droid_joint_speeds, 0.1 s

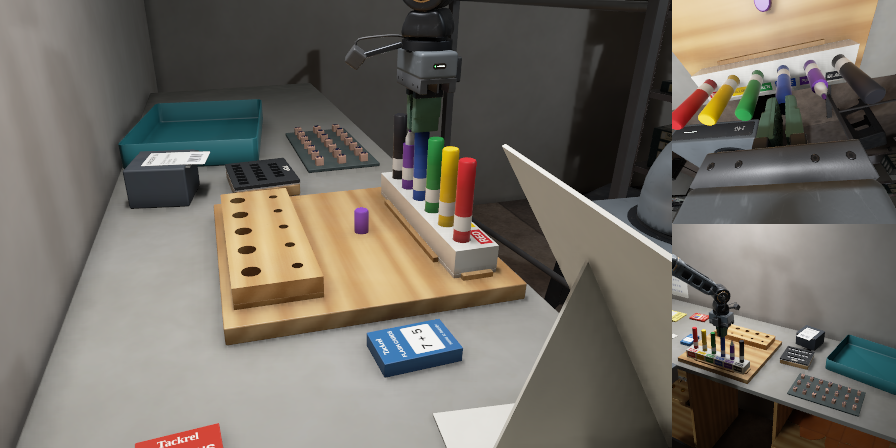R joints 35 8 120 0 51 -39, 359 -211 184, 1 0 -100, 7 -100 0, 8. Torso joints 465. Base. Camera 610 550 386, -14 -90 -42, -99 16 -2

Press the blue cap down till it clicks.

[0.00, -0.13, -0.04, 0.00, 0.16, 0.00, 0.90, 0.000, 0.000, 0.000, 0.00]
